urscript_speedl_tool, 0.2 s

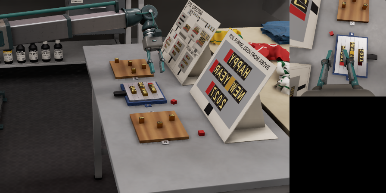R 61 703 1798, 18 80 -57, -95 -1 -32, 28. Base. Camera 808, 1 42 91, 100 -2 0

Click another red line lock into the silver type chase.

speedl(in_tool([0.133, -0.034, 0.076, 0.14, -1.38, -0.43]), a=5)
rq_move(180)
set_base([0.000, 0.000, 0.00])
